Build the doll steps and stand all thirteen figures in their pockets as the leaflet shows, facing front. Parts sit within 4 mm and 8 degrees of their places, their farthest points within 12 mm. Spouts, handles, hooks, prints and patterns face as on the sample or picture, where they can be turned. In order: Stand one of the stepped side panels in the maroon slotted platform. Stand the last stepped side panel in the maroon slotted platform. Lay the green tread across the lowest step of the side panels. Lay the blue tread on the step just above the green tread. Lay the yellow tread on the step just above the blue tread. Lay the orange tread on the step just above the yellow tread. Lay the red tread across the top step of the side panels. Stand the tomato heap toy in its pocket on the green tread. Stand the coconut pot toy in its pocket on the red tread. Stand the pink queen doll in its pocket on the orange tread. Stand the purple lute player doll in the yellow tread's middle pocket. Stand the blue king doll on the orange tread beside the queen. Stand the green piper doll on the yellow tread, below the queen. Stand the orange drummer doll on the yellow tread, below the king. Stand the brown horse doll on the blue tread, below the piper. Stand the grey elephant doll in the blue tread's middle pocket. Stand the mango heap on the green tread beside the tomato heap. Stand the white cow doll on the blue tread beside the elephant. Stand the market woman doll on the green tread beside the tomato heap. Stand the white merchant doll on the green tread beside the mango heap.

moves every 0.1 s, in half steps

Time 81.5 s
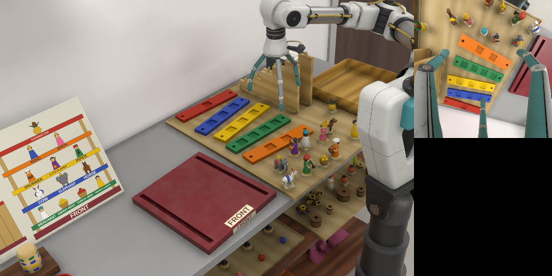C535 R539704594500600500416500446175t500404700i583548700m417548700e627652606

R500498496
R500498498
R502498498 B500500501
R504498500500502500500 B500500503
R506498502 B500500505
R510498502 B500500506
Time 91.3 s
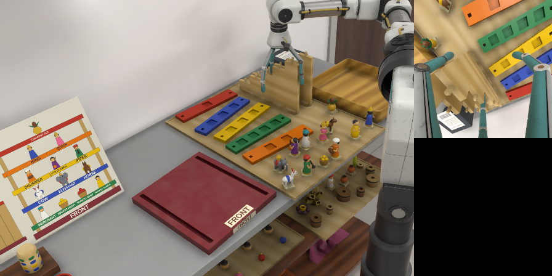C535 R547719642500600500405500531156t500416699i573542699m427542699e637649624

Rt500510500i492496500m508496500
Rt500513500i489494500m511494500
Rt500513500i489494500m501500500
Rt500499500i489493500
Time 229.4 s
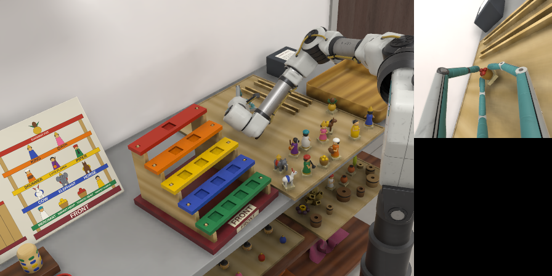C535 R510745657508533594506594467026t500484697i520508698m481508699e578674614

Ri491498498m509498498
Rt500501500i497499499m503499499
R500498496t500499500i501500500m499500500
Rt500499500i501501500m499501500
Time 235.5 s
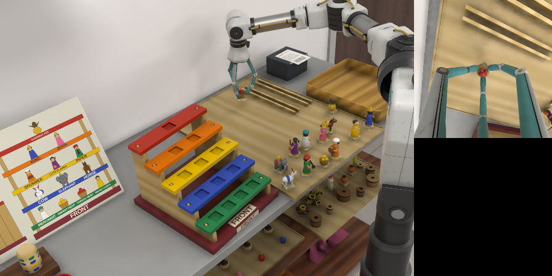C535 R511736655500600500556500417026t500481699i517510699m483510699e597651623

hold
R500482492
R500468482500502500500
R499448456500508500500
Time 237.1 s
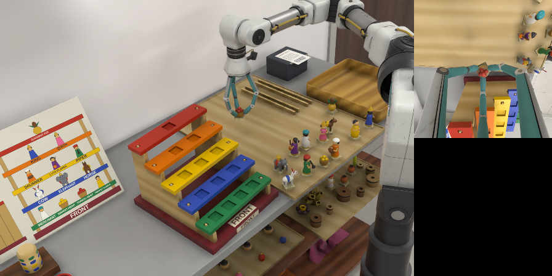C535 R507712582499600500525500403026t500481699i517510699m483510699e591643622

R493466328496524500500e421478471
R493466328498524500500e415474464
R493468328498524500500e409470456
R493470328498522500500
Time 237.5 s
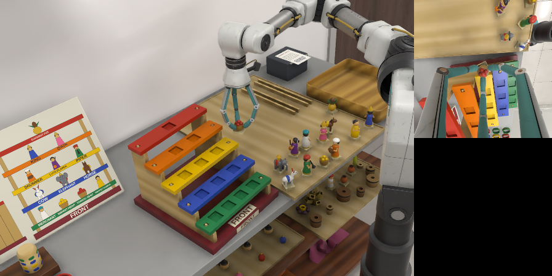C535 R505707554499600499512499401026t500481699i517510699m483510699e577638616

R493474326498522500500
R495490326498524500500
R495510330498528500500
R495548344496530500500e405510424
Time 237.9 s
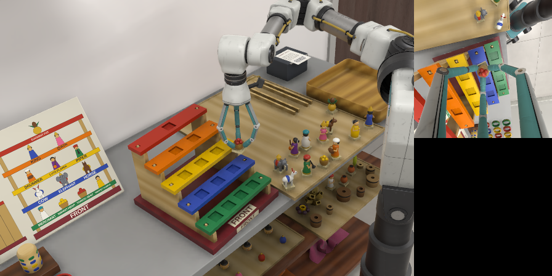C535 R504706527499600499499499400026t500481699i517510699m483510699e559635604

R496582366496532500500
R498606402496528500500
R499610436498522500500
R501592468498514500500
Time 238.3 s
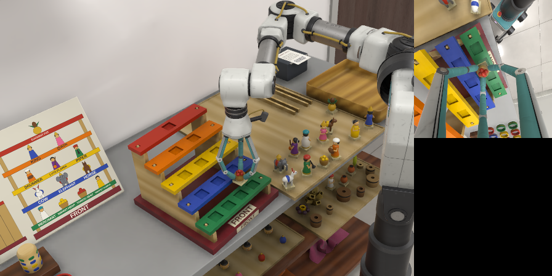C535 R503723511499600498484498401026t500481699i517510699m483510699e547641594

R502568486
R502540494t500505499i492496498m510495496
R502520496
hold
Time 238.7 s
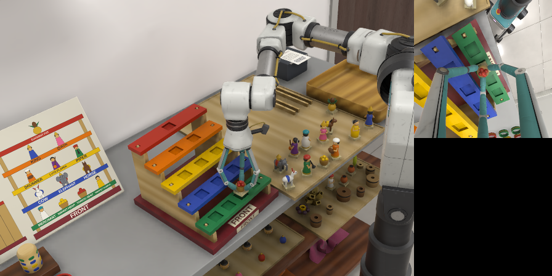C535 R503730510499600497482497402026t500480699i517510699m484510699e545646593

R502504498
R502500498
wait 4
R500498498
hold
hold
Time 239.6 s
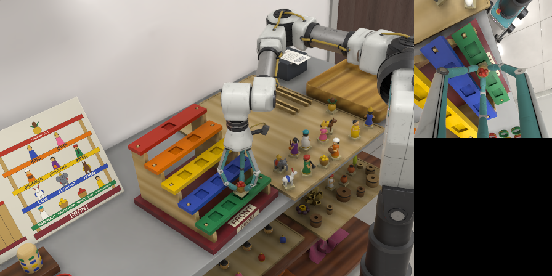C535 R503730510499600497482497402026t500480699i517510699m484510699e545647593

R498504498504502498500
R496508496506502496500
R496510496
R498510496
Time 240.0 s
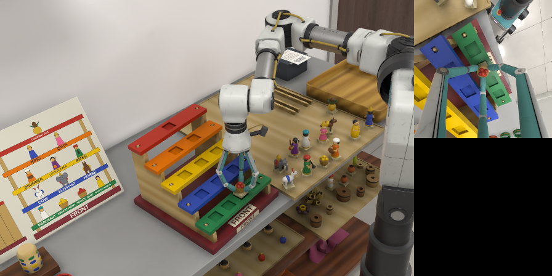C535 R503731510500600499481499402026t500480699i517509699m484510699e544647591

R500510498
R502510498
R502508498
Ri490497497m508494497
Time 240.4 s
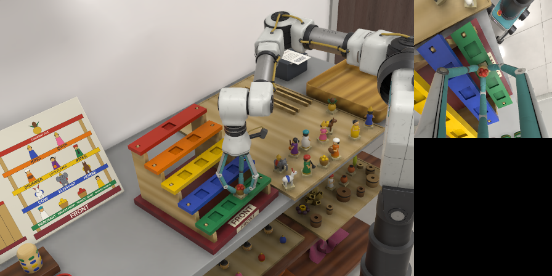C535 R503733510501600500481500402026t500481699i518510699m484510699e544648591

R500502498
hold
hold
hold
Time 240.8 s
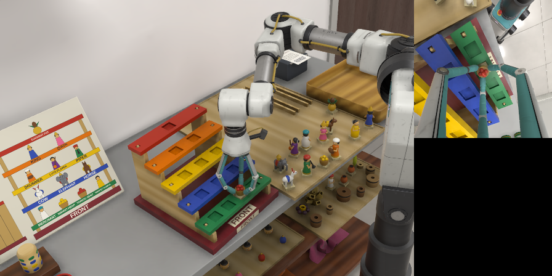C535 R502734510501600500481500402026t500481699i517510699m483509699e544648591

Rt500504499i494497498m507496498
Rt500501500i498499500m502499500
Rt500499500i501500500m499500500
Rt500499500i501501500m499500500
Rt500498500i501501500m498501500
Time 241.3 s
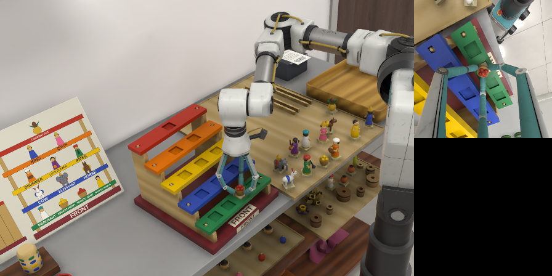C535 R502734510501600500481500402030t500479699i519511699m482510699e544648591

Rt500497500i502501500m498501500
Rt500496500i503502500m497502500
hold
Rt500498500m498501500
Rm499501500
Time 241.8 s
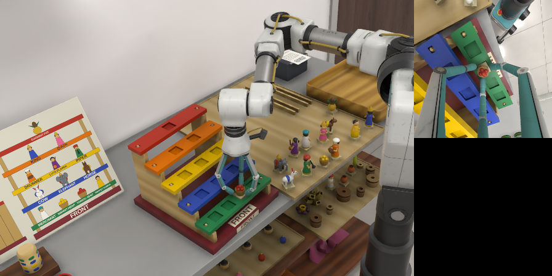C535 R502734511501600500481500402038t500474699i522513699m478512699e544648591

R502496496i501500500m499501500
R502484496
R502466496
R502444498e506462504
R502430498
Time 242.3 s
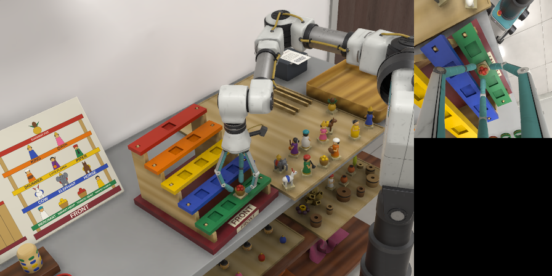C535 R502730510501600500481500402039t500474699i523513699m477513699e544646591

R502432498
R502446496
R502464496
R500478496
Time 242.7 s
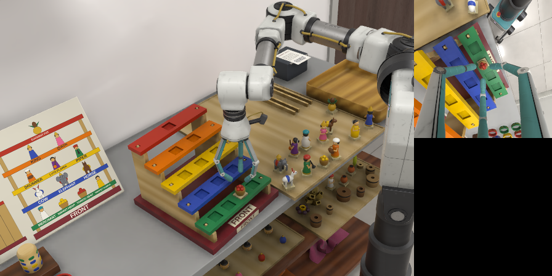C535 R503720510500600500481500402039t500474699i523513699m477513699e544640591

hold
hold
hold
hold
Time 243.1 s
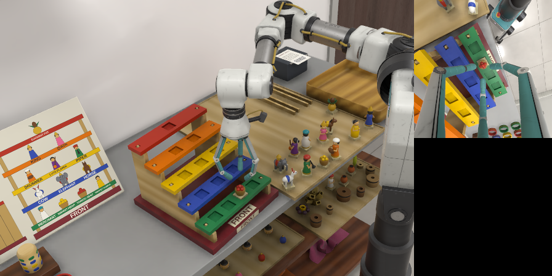C535 R502719510501600500481500402039t500474699i523513699m477513699e544639591

R502498498 B500503497
B500511490
B501524478
B502537466
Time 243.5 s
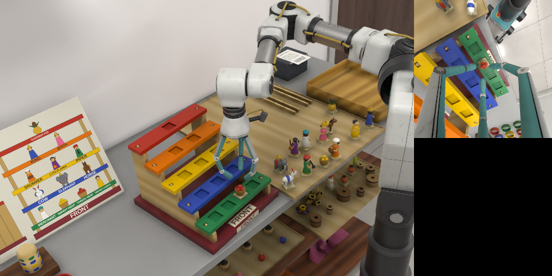C535 R502719511500600499476499403039t500474699i523513699m477513699e546639588

B502548456
B503556449
B504562443
B504564439
